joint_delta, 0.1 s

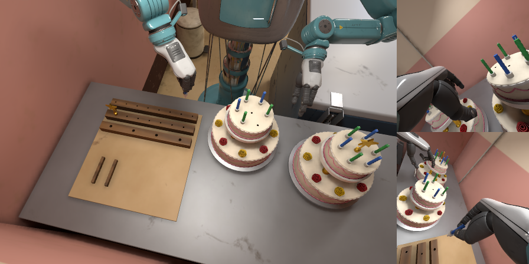R joints 91 38 -79 89 85 -62 5, 556 -125 315, 1 1 -100, 70 72 1, 0, tips 15 36 124, 17 55 126, 6 44 65. L joints 48 53 -64 131 0 -79 82, 494 209 234, 47 -2 -88, -88 -14 -46, 38, tips 15 -11 124, 15 -83 126, 6 -44 74. Torso joints 410. Base. Camera 948 3 842, -44 -10 -89, -22 98 0

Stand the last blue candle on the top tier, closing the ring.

R518420511451502485502500t501506498i501495498m500500500 L500501500500500501500501t500500500i500500500m500500499 B500500500
